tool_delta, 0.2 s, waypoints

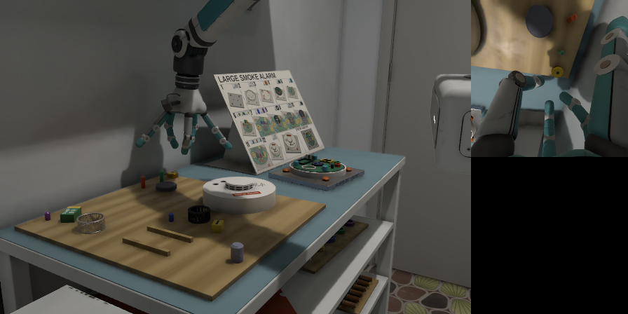R -133 232 1084, -10 99 6, -26 -8 96, 39, tips 0 -28 147, 111 -36 131, 16 22 147, -16 22 146, -110 -35 132. Base. Camera 326, 0 23 97, 100 0 0

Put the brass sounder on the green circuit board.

R506502502501500483501t500500500i502499498m501500500r500500500l497499497 B500500500
